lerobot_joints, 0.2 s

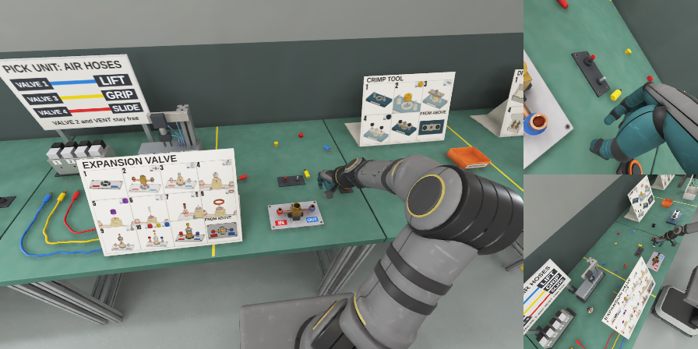R joints 56 26 37 115 23 14 -63, 497 -119 71, 1 -6 -100, 97 25 0, 14, tips 12 21 105, 12 58 106, 5 37 62. Torso joints 527. Base. Camera 19 150 680, 69 -8 -72, -11 -99 0
{"j1.pos": 56.4, "j2.pos": 25.7, "j3.pos": 36.9, "j4.pos": 114.8, "j5.pos": 23.2, "j6.pos": 14.4, "j7.pos": -62.9, "grip.pos": 17, "thumb_x.pos": 12.4, "thumb_y.pos": 20.8, "thumb_z.pos": 104.8, "index_x.pos": 12.3, "index_y.pos": 58.2, "index_z.pos": 105.8, "middle_x.pos": 5.4, "middle_y.pos": 36.7, "middle_z.pos": 62.1, "t1.pos": 526.7, "forward.pos": 0.0, "left.pos": 0.0, "turn_left.pos": 0.0}

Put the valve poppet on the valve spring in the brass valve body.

{"j1.pos": 50.8, "j2.pos": 30.7, "j3.pos": 28.2, "j4.pos": 108.8, "j5.pos": 23.2, "j6.pos": 12.7, "j7.pos": -55.1, "grip.pos": 18, "thumb_x.pos": 12.7, "thumb_y.pos": 21.5, "thumb_z.pos": 104.8, "index_x.pos": 12.6, "index_y.pos": 57.7, "index_z.pos": 105.8, "middle_x.pos": 5.3, "middle_y.pos": 36.8, "middle_z.pos": 62.2, "t1.pos": 526.7, "forward.pos": -0.1, "left.pos": -0.1, "turn_left.pos": 0.0}
